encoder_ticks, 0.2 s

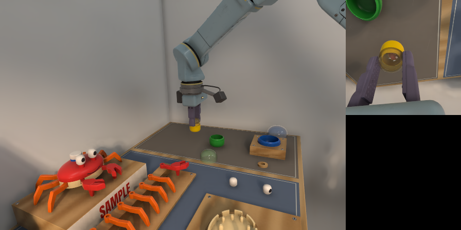R joints 15 37 -7 86 -13 66 -41, 595 -188 86, 0 0 -100, 0 100 0, 33. Torso joints 396. Camera 347 394 303, 45 -84 -29, -89 -46 -6
2218,2475,1968,3032,1902,2800,1577,33,396

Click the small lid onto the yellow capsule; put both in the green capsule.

2245,2435,1967,3108,1913,2758,1558,23,396
